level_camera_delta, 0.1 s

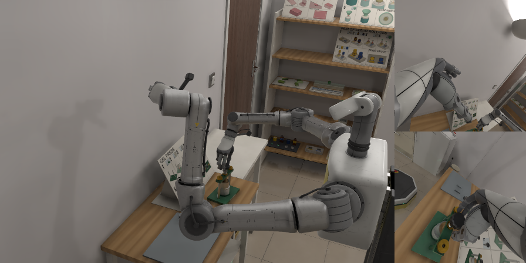R 173 1064 1778, -1 100 1, -53 1 -85, 53, tips 13 16 134, 26 85 136, 7 85 135, -11 43 71. L -62 485 1259, 39 45 80, 85 16 -50, 104, tips 9 10 133, 25 -112 135, 7 -113 135, -11 -113 131. Base. Camera 1252, 1 44 90, 100 -3 0

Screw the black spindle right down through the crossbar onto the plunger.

R499500498500442498501t500499500m500501500r500500499 L499500499500500500500 B500500500
